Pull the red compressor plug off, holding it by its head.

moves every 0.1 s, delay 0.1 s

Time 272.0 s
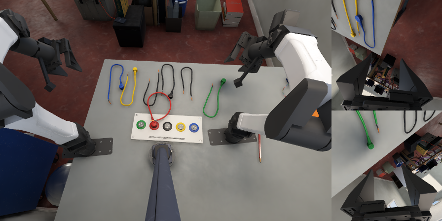C564 R568627366480581555412461525075 L404627357529587540406534494075

hold
L506501499501505500500
L515502497502513500500
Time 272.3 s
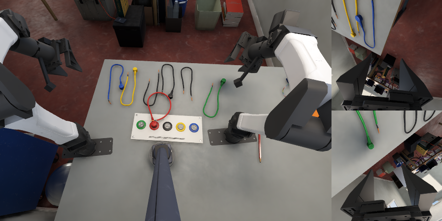C564 R568627366480581555412461525075 L404627357529587540406534495075

L529503493504524500500
L543503487506535500500
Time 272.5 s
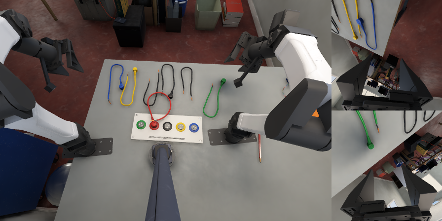C564 R568627366479581555412461525075 L407627357533586539406534505075

L554502482508544500500
L560502478509550500500
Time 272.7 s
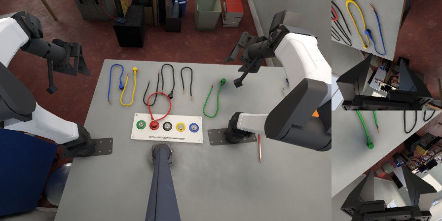C564 R568627366480581555412461525075 L416628355542585533410532530075

L564501474510553499500
L564500470509554498465
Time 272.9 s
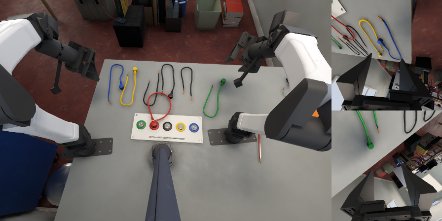C564 R568627366480581555412461525075 L431629350553583519433528568075

L562500467509553497500
L560502464508553496500
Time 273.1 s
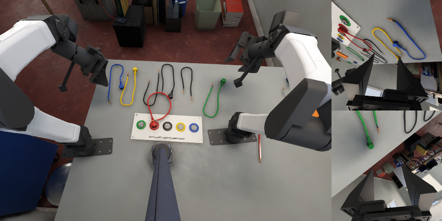C564 R568627366480581555412461525075 L443629345558581503462523590041

L559503460508553496500
L558505457507554495500
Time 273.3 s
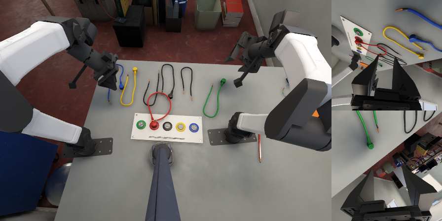C564 R568627366480581555412461525075 L452630340559580492488519597040

L556510455506554495500
L554514454505553495500
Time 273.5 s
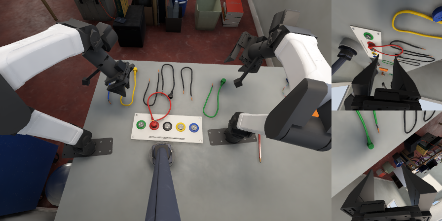C564 R568627366479581555412461525075 L463630332555580475525513596040

L549514457505550495500
L541513464504543494500
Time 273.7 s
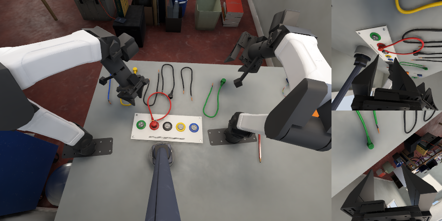C564 R568627366480581555412461525075 L476634321543579457564507577040

L531512473503534495500
L522511479502525496500
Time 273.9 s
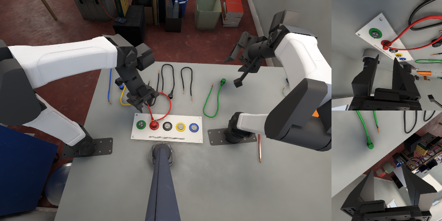C564 R568627366480581555412461525075 L481636317537579451578503563040

L513508487501516498500
L507504495
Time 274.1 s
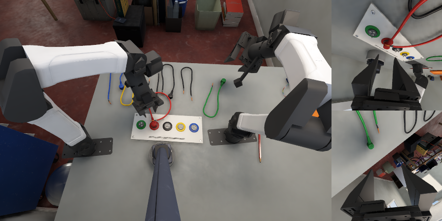C564 R568627366480581555412461525075 L484638313531579447586501551040

hold
hold
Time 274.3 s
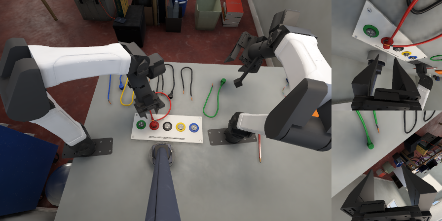C564 R568627366480581555412461525075 L485639312530579446588500548040

L502502499
L504509493499502500500
L505517487497503500500
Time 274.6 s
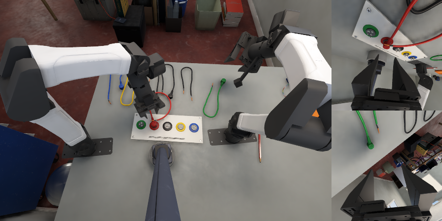C564 R568627366479581555412461525075 L485639312530579446588500548040

L503524485495503500500
L502525487495502500500
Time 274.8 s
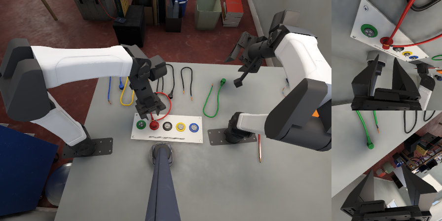C564 R568627366480581555412461525075 L486641310529578445589500546040

L502520491496501500500
L502513493497501500500
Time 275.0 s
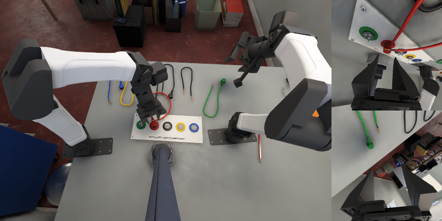C564 R568627366480581555412461525075 L487645308528577442589501545040

L502508495
hold
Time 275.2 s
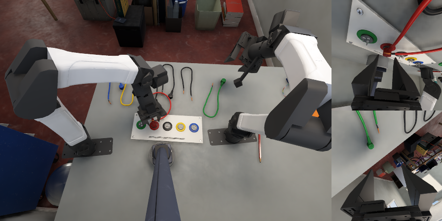C564 R568627366480581555412461525075 L487648307528576441589501545040

hold
hold
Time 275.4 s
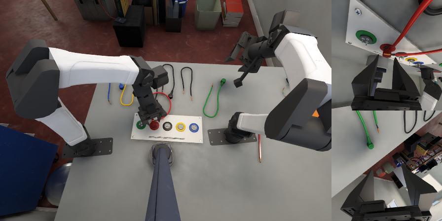C564 R568627366480581555412461525075 L487648307528576441589501545040

L500508496
L500512495
L500511495
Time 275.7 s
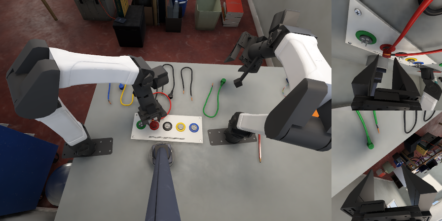C564 R568627366480581555412461525075 L487649307528576441589501545040

L501507496
hold
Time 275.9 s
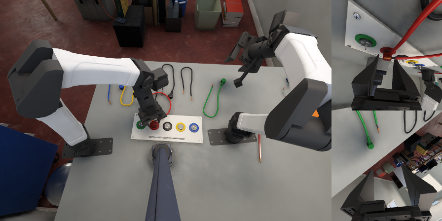C564 R568627366480581555412461525075 L487650307528576441590501545040

hold
L500503496498500501460
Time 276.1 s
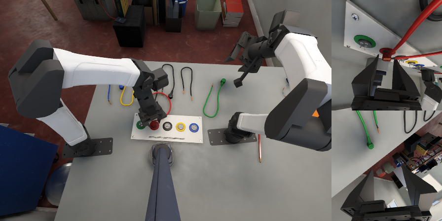C564 R568627366480581555412461525075 L487651307528576441590501544040

hold
hold
